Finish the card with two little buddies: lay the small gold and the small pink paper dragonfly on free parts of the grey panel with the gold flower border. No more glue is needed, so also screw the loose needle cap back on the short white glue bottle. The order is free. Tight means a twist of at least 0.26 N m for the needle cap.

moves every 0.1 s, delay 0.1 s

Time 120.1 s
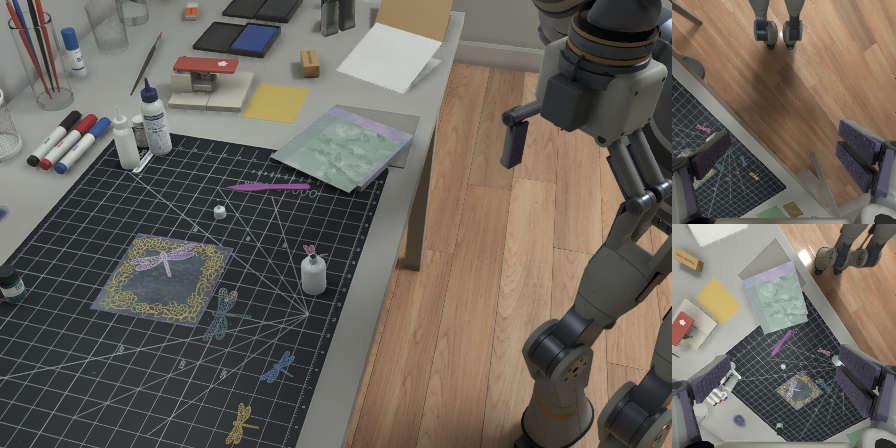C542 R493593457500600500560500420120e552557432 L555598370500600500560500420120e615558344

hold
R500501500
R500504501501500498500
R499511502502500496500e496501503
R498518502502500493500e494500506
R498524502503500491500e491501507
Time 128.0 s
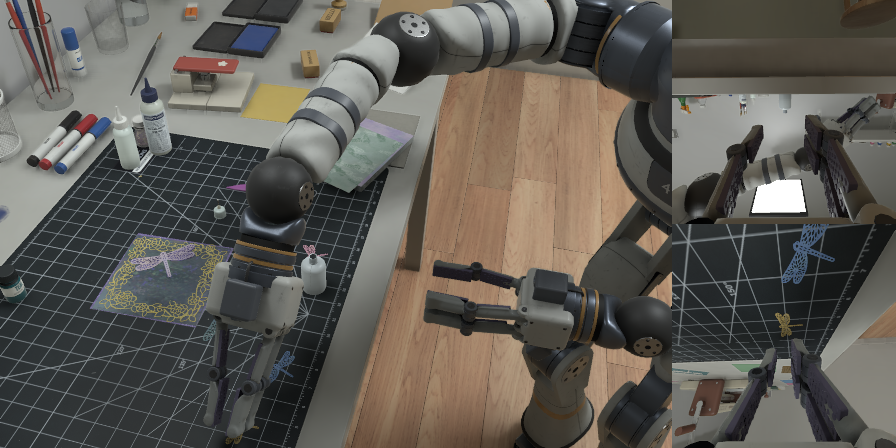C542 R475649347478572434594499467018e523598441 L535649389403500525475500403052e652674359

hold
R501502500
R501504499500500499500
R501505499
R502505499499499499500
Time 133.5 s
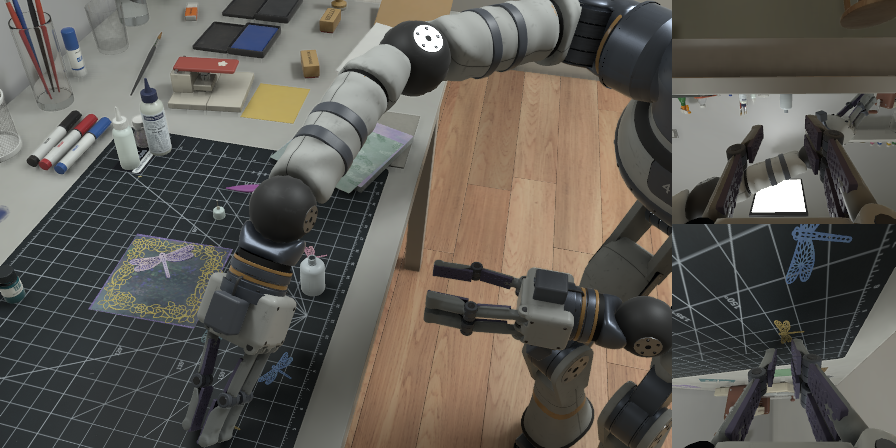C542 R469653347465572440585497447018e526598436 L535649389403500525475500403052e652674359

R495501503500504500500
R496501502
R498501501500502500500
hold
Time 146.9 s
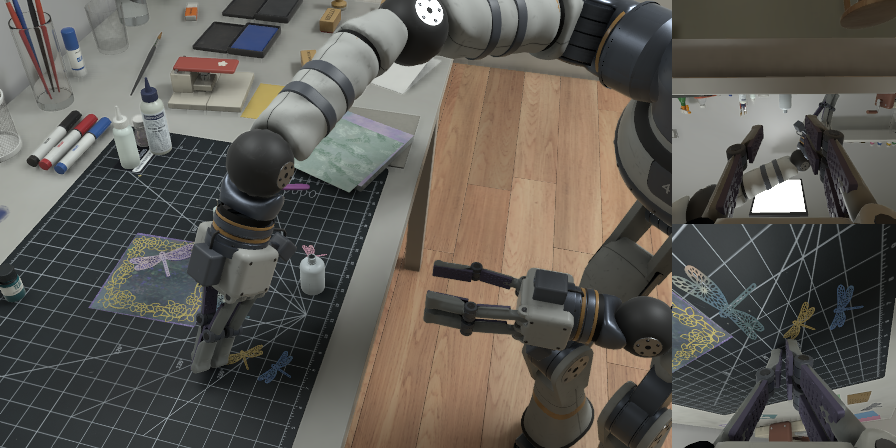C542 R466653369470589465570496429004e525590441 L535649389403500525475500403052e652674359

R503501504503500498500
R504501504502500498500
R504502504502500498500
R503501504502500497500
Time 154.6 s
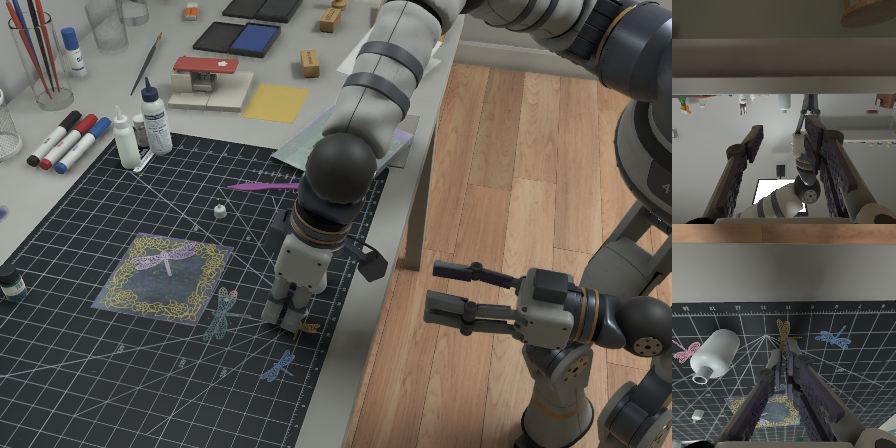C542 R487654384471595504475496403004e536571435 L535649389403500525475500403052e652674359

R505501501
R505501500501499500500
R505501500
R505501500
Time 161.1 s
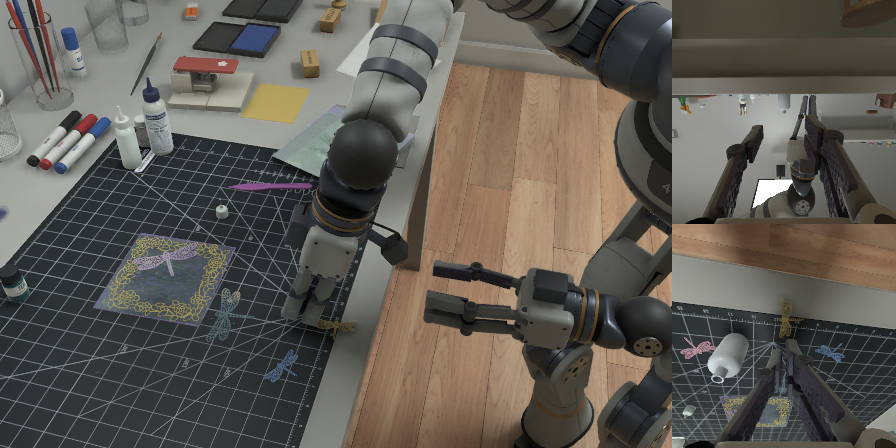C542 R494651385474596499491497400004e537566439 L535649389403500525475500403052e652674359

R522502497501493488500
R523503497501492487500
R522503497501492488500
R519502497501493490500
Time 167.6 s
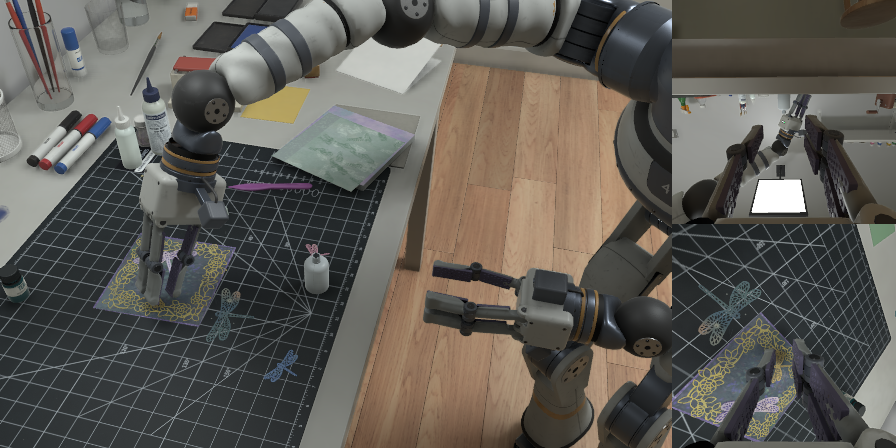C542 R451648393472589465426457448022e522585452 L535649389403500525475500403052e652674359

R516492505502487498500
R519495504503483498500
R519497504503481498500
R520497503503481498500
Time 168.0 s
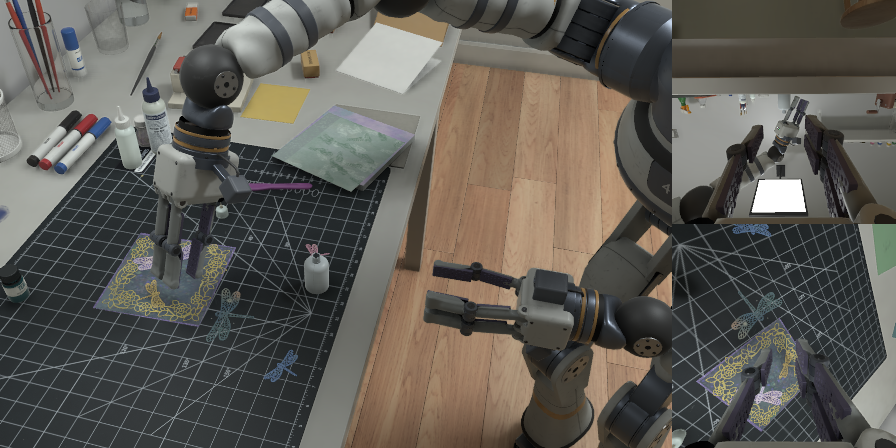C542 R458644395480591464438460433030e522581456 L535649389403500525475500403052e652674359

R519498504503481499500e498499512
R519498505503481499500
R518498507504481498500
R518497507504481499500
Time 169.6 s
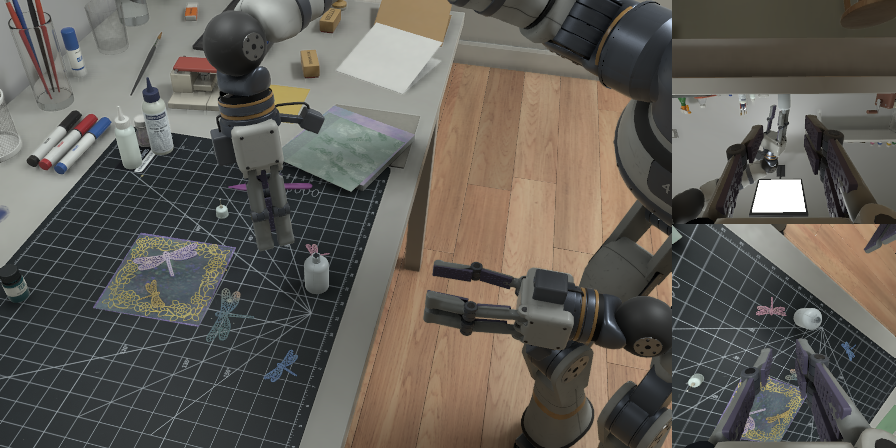C542 R483641409512597481534478409030e523575468 L535649389403500525475500403052e652674359

R508500510503482502500
R508500510503482502500e500500506
R508500510503481502500
R507500508503481502500
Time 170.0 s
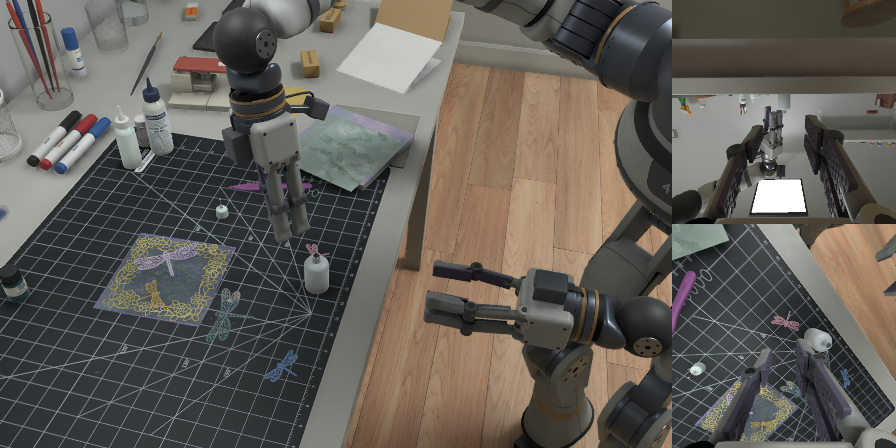C542 R486641412513598487555482419030e523574470 L535649389403500525475500403052e652674359

R505500506502482503500
R504501504502482503500
R503501504501482503500
R504501503501482503500
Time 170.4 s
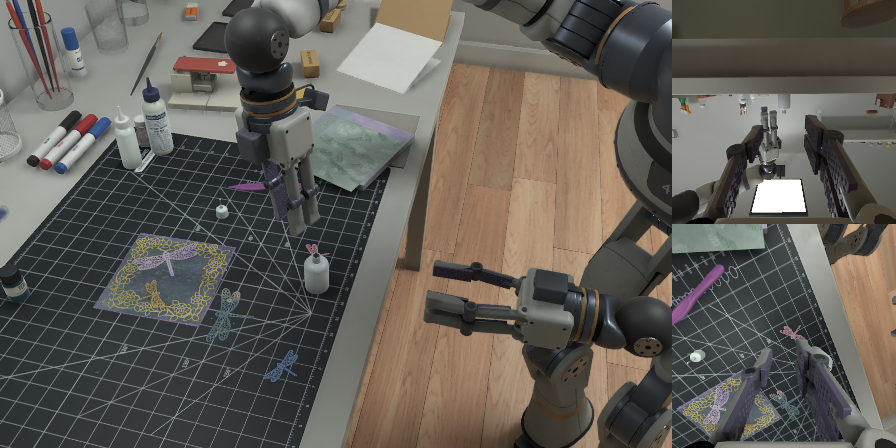C542 R488641415512599494576487436030e523574471 L535649389403500525475500403052e652674359

R503501503501482503500
R503501503502481503500
R503501502501481503500
R504501500501482503500
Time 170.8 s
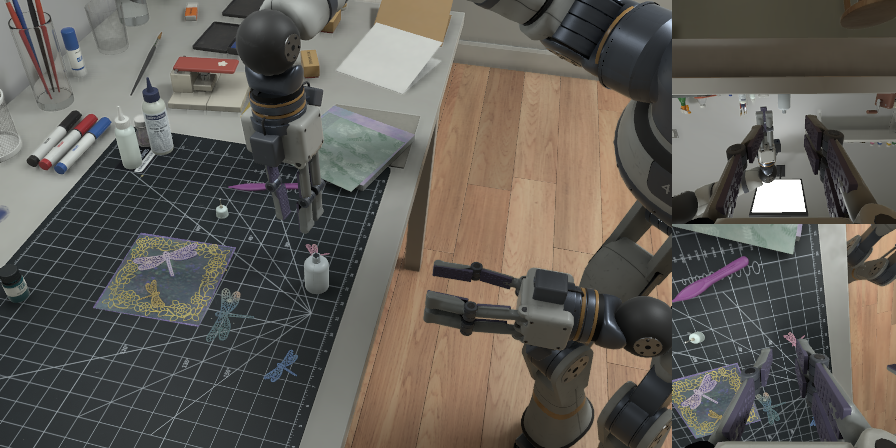C542 R490641417509600499591492459030e524573472 L535649389403500525475500403052e652674359

R504502499500482503500
R504502496500482503500e499502503
R504502495499482504500
R504503494499482504500
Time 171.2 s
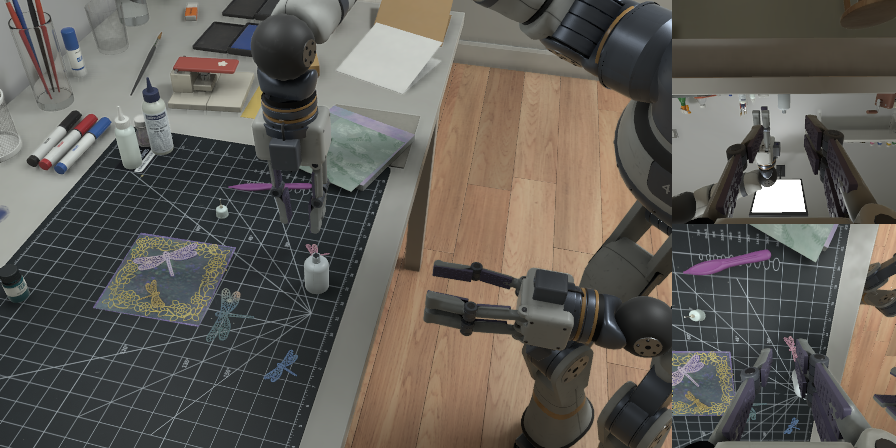C542 R491642416504600501599496485030e524572473 L535649389403500525475500403052e652674359

R504504494499481503500
R504504495500482503500
R503506495500483503500
R503508495499485503500
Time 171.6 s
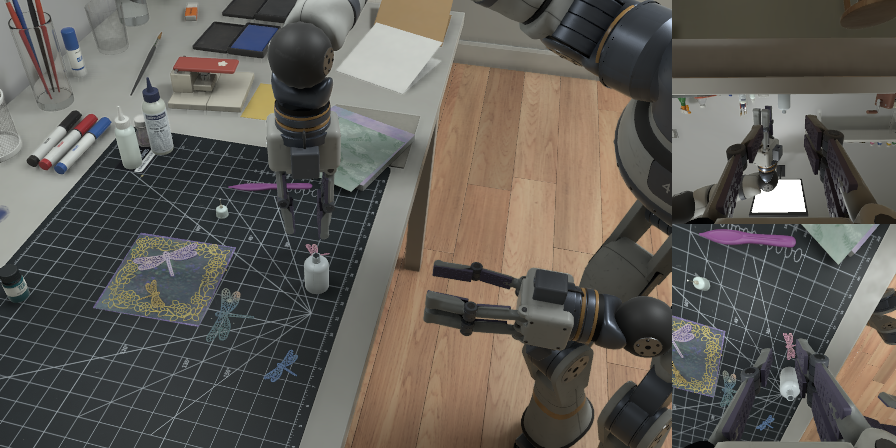C542 R493644414498600500599502515030e524573473 L535649389403500525475500403052e652673359

R502514496499491501500
R501518498
R500513500500500500500
hold
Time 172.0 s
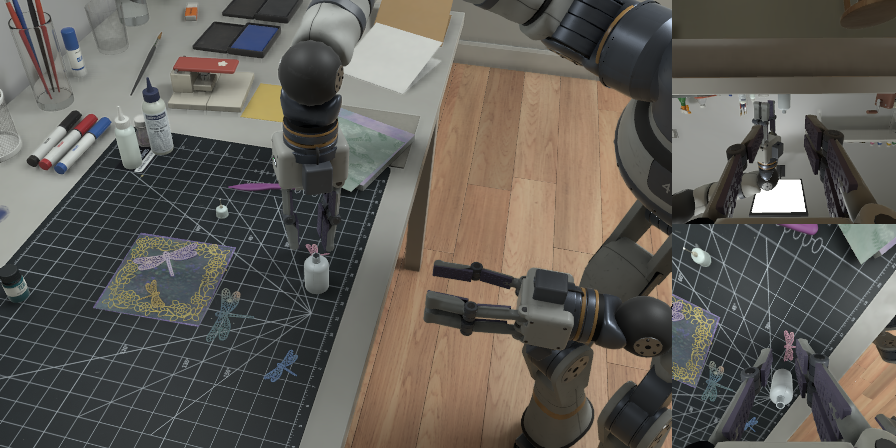C542 R494649412497600499597503526030e523574472 L535649389403500525475500403052e652673359

R500500500
hold
hold
R501502500
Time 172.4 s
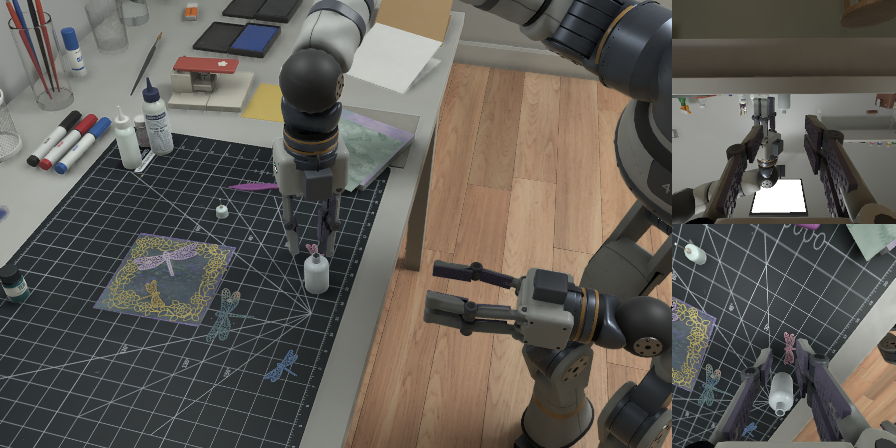C542 R494650412497600499597503526030e523575472 L535649389403500525475500403052e652673359

R501504500
R500506501
R500505501
R500505501
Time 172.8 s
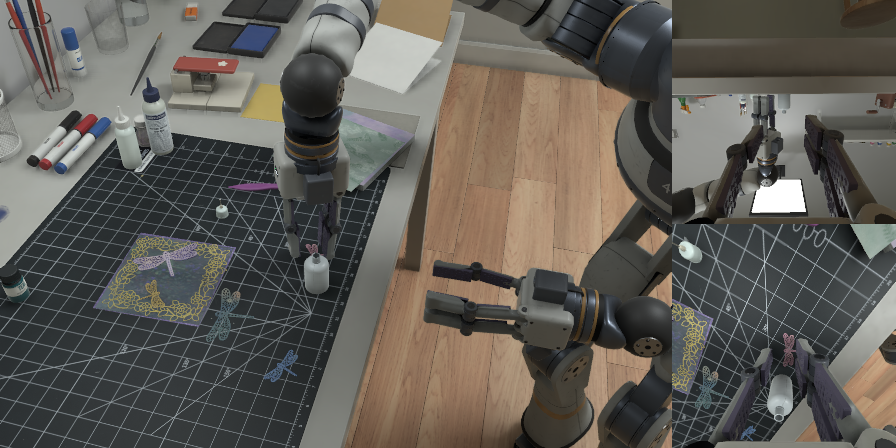C542 R494652412497600499597503526030e522575472 L535649389403500525475500403052e652673359

R500505500
R500505500
R500503500
R500502500
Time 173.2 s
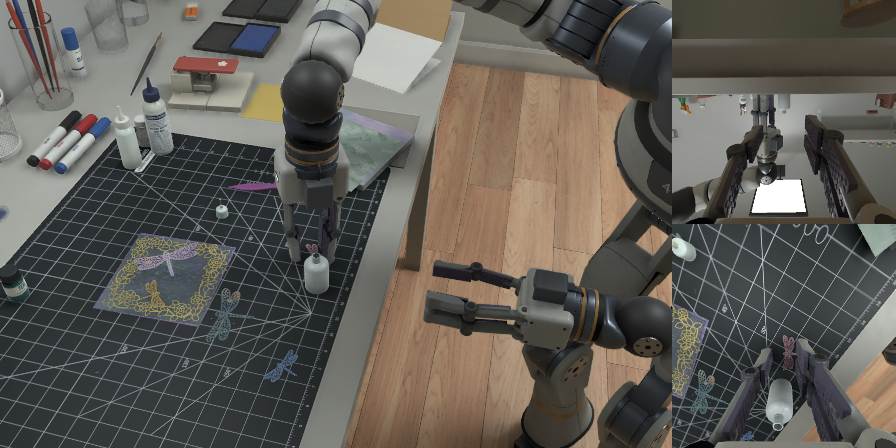C542 R494654413497600499597503526030e522576472 L535649389403500525475500403052e652673359

R500502500
R500502500
R500502500
R500500500
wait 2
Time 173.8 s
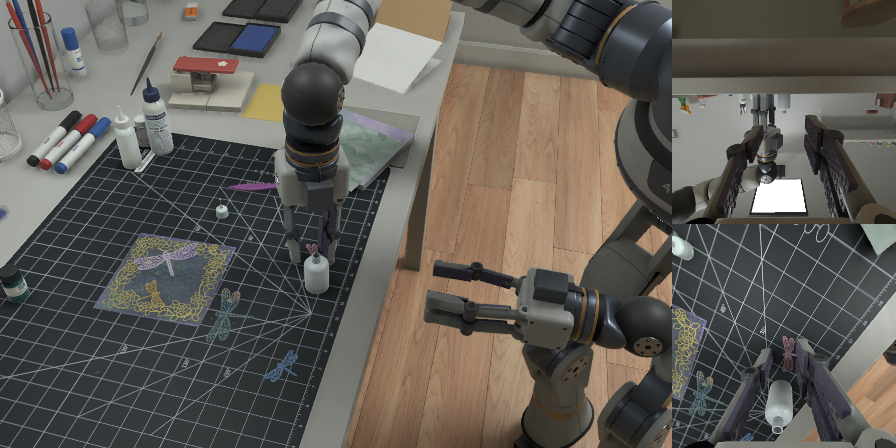C542 R494655413497600499597503526030e522576472 L535649389403500525475500403052e652673359

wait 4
R500501500
hold
R497502500
R495502500500501500500
R494501500500504500500
R494501501500507501500
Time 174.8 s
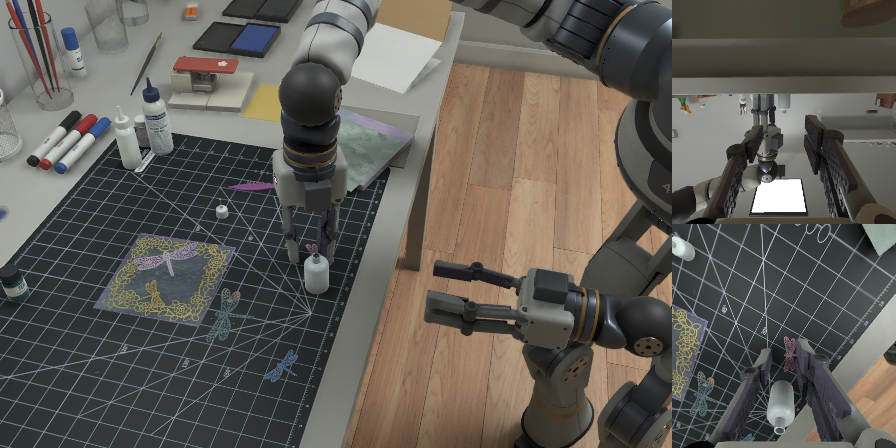C542 R493655413497600499597503525030e522576471 L535649389403500525475500403052e652673359

R495501502500510501500
R496501502500513500500
R497501502500514500500
R497501503500514501500
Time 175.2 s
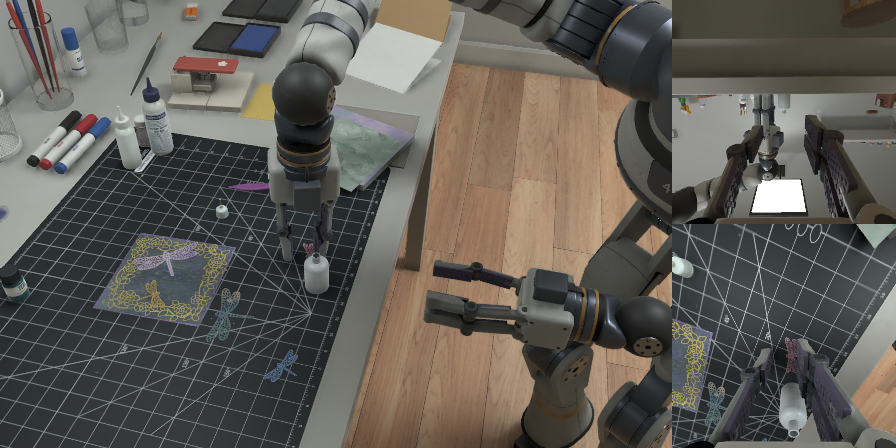C542 R492655413497600500599503511030e522576471 L535649389403500525475500403052e652673359

R497501503500514501500
R497501504500515500500
R497501504500515500500
R497501504500514500500
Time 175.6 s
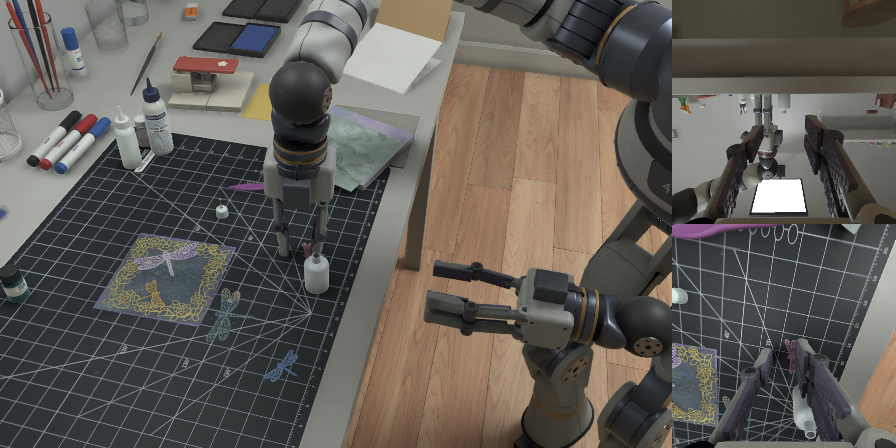C542 R490654415497600501599503488030e523575471 L535649389403500525475500403052e652673359

R498501504500514500500
R498501504500515500500
R499501503501515500500
R499501503501514500500
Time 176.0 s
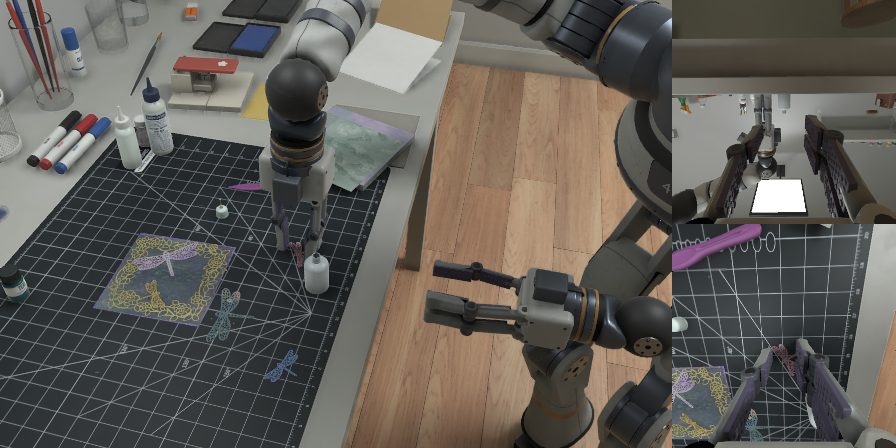C542 R490654416497600501595503470030e523574471 L535649389403500525475500403052e652673359

R499501504500514500500
R499501504500514500500
R499501504500515500500
R499501504500514500500
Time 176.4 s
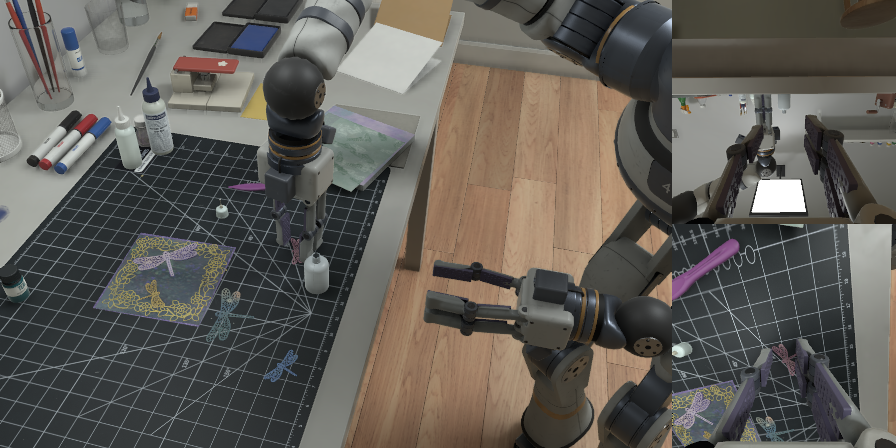C542 R489654417498600502587503451030e523573471 L535649389403500525475500403052e652673359

R500501505500514500500
R500501505501514500500
R500501504501515500500
R500501504500514500500
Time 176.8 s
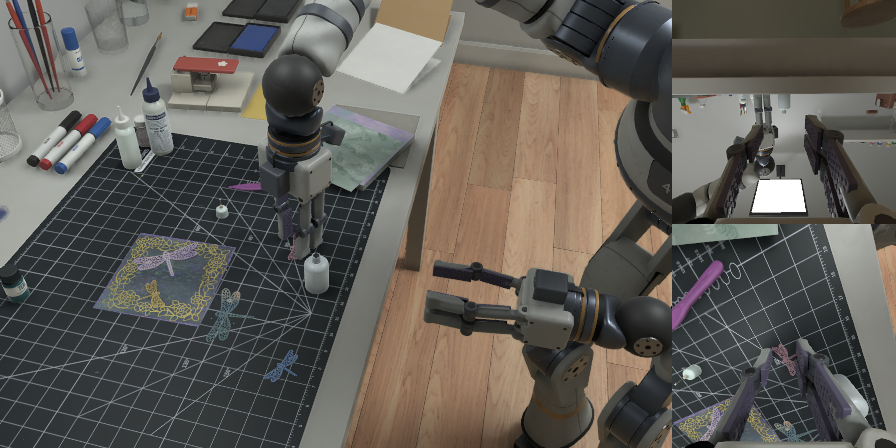C542 R489654419498600503573503432030e524571471 L535649389403500525475500403052e652673359

R501501504500514500500
R501501504500514500500
R502500504501515500500
R502501504501514500500
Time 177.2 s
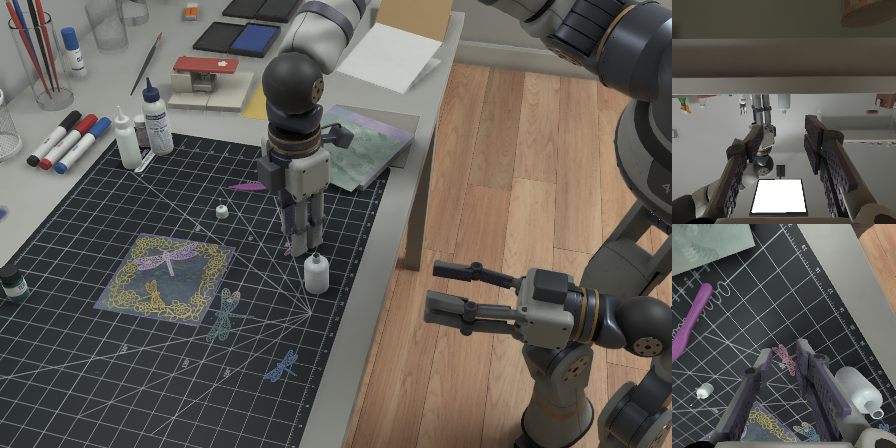C542 R490654421499600503557503418030e525570471 L535649389403500525475500403052e652673359

R502501504500514500500
R502501504500514500500
R502501504500514500500
R503501504500514500500
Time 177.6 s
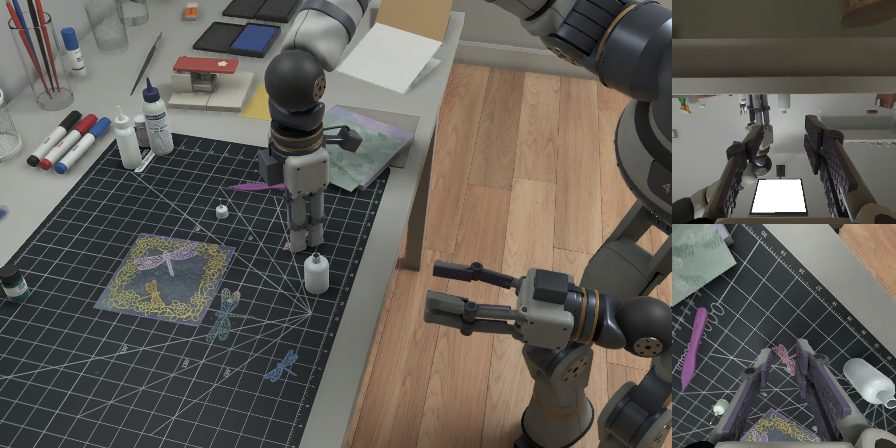C542 R490654422499600503541503409030e526569471 L535649389403500525475500403052e652673359

R504501504500514500500
R504501505501515499500
R505500505501514499500
R505501505500514500500
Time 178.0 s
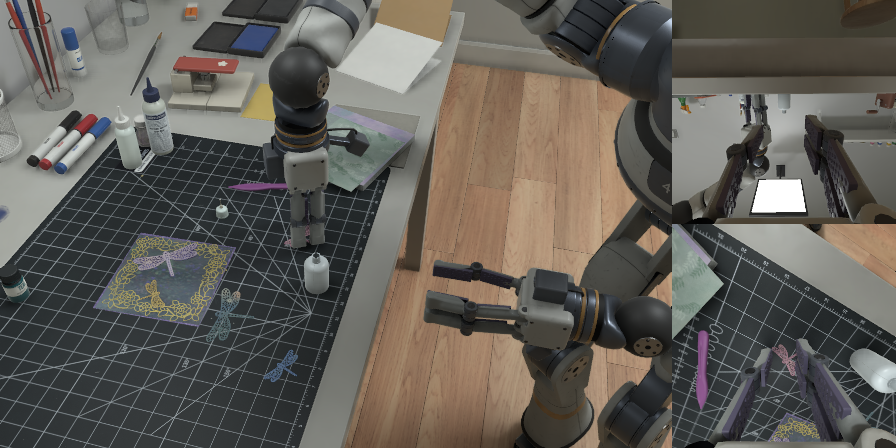C542 R492654424500600503521503402030e527567472 L535649389403500525475500403052e652673359

R505501504500514500500
R505501504500514500500
R505501503500514500500
R506500503501514499500
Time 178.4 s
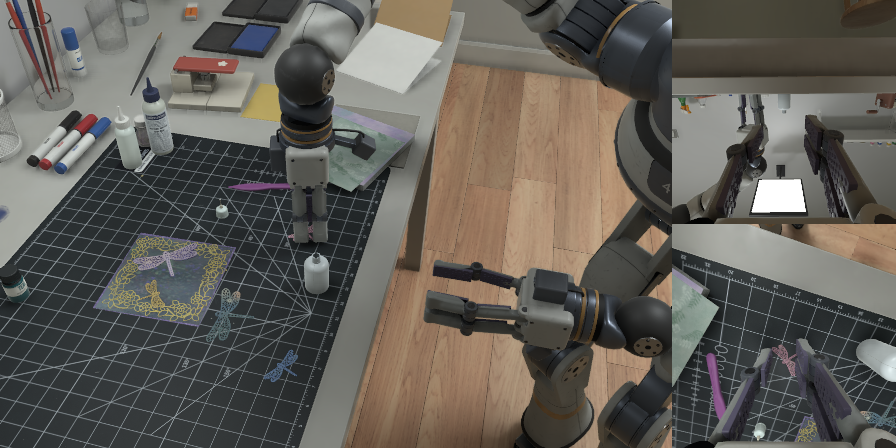C542 R494654426500600503498503400030e529564472 L535649389403500525475500403052e652673359

R507501503501515499500
R507501503500514500500
R507501503500514500500
R506501502500514499500
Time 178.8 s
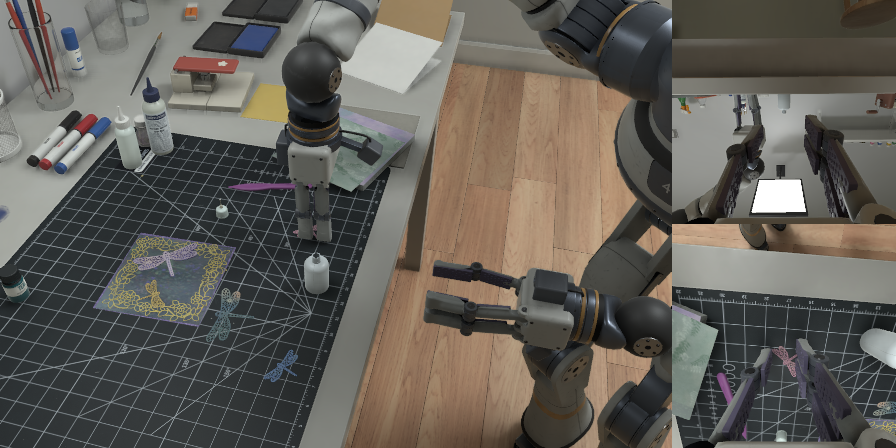C542 R497654427501600503477503403030e531561472 L535649389403500525475500403052e652673359

R506501501500512499500
R506501501500509499500
R506501502
R506501502
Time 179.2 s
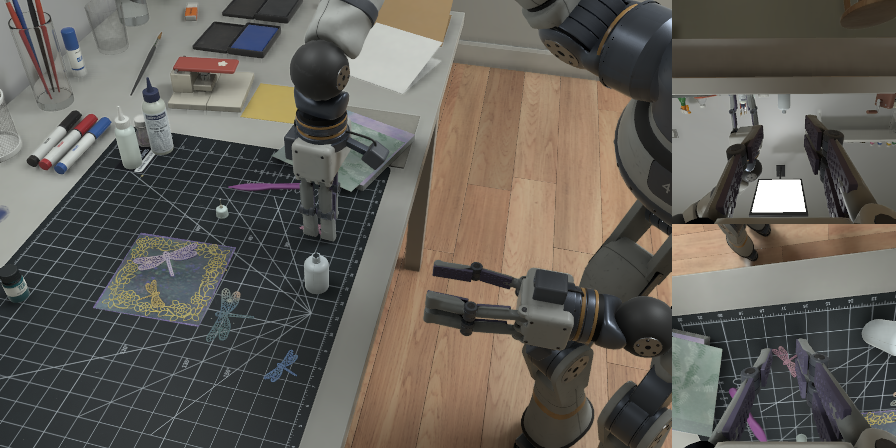C542 R499654428502600502462503408030e532559472 L535649389403500525475500403052e652673359

R507501502501500500500
R507501501
R506501501
R506501501
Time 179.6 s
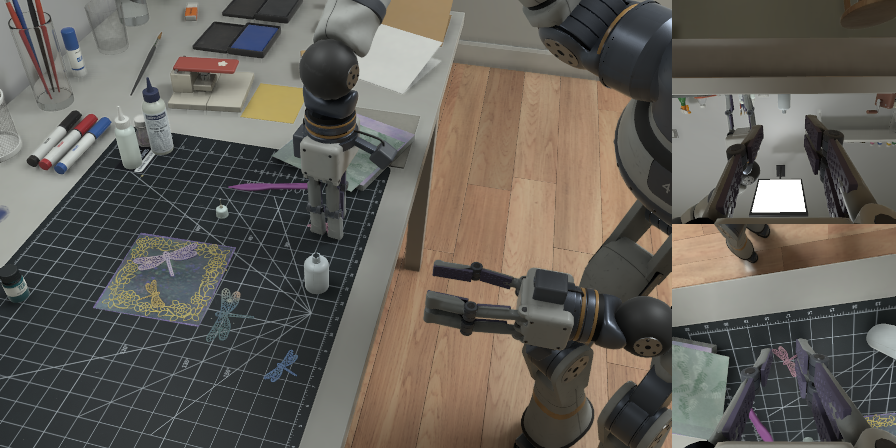C542 R502654428501600503461503408030e533558472 L535649389403500525475500403052e652673359

R506501501
R506501501
R506500502
R506501502
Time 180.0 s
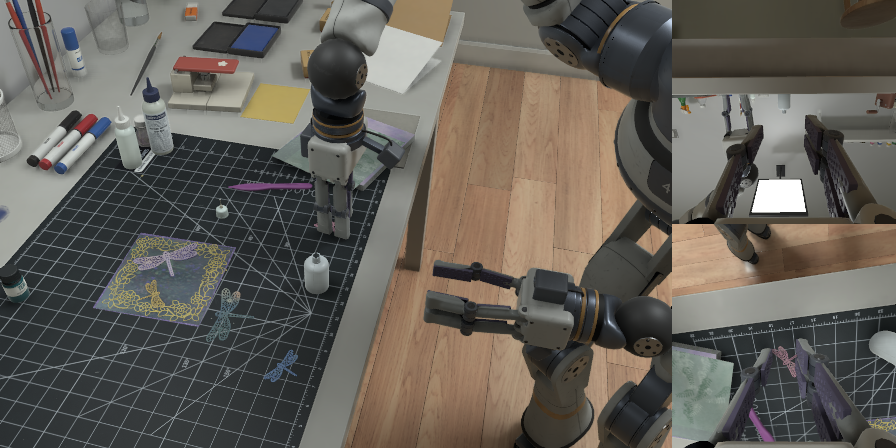C542 R504654429501600503462503408030e534557472 L535649389403500525475500403052e652673359

R506501502
R506501501
R506501501
R506500501
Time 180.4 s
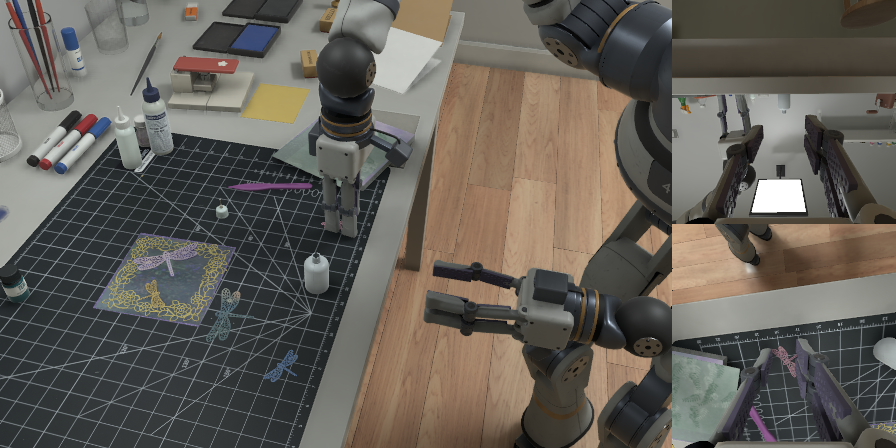C542 R507654429501600503462503408030e534557475 L535649389403500525475500403052e652673359

R506501502
R505501501
R506501501
R506501501
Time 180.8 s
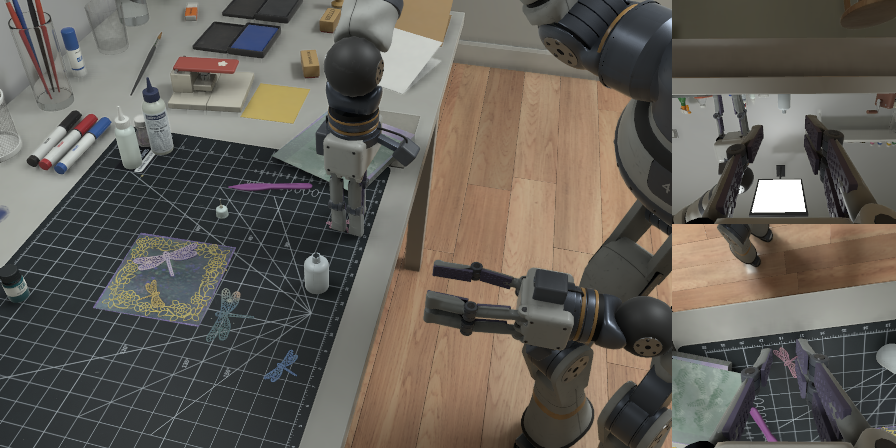C542 R509654430502600503462503408030e533558478 L535649389403500525475500403052e652673359

hold
hold
R500500500500500500500
R500497499e496506507
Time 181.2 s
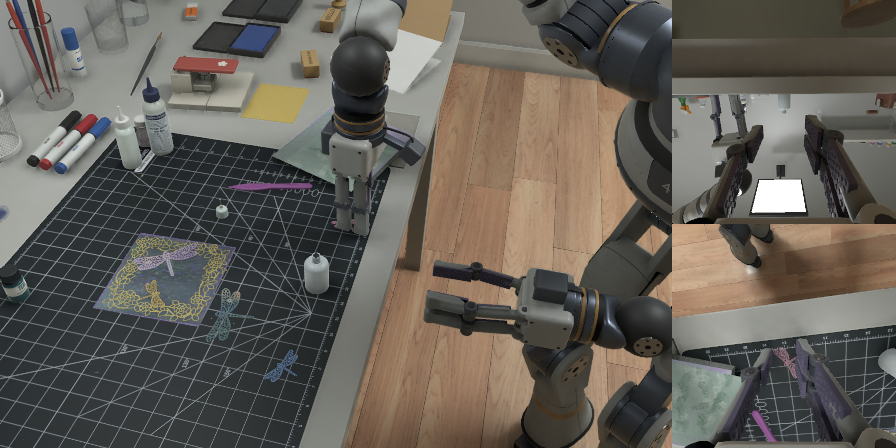C542 R510654430502600503462503408030e532559480 L535649389403500525475500403052e652673359

R499495499500499499497e493511512
R496495499499495500500e492514514
R494498500499490502500e493514513
R492499499499486504500e493515514
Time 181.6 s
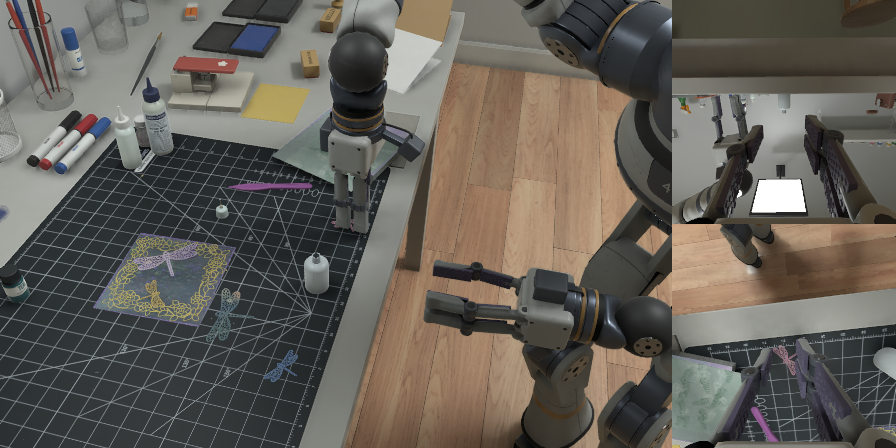C542 R509653430501600502466502406030e530564485 L535649389403500525475500403052e652673359

R491499498498483504500e492518514
R490500498498481504500e491521515
R490500499498481504500e492522515
R490500498498481505500e493522514
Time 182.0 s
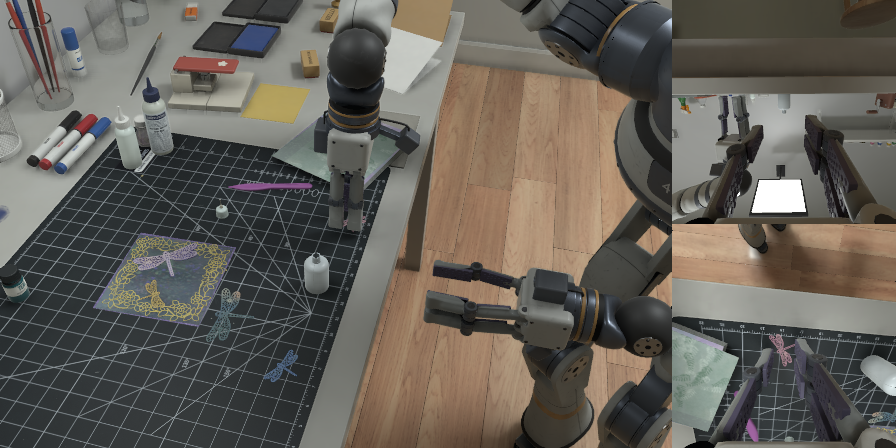C542 R506652429496600500488499401027e527570490 L535649389403500525475500403052e652673359

R490500498498481505500e494522513
R490500498498481504500e496518511
R491500499498482504500e499510509
R491500498498481505500e500506507
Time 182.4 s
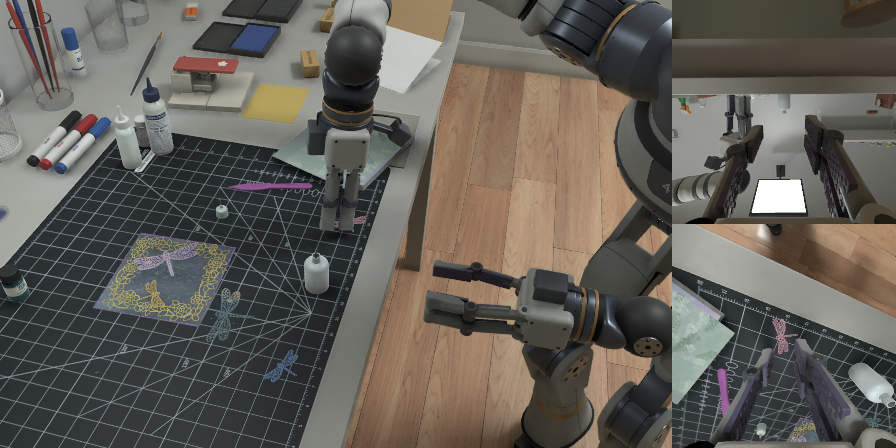C542 R502652429491599495515497401027e525579495 L535649389403500525475500403052e652673359

R490499498498481505500e500506506
R490500498498481504500
R490500498498482504500
R491499498498482504500
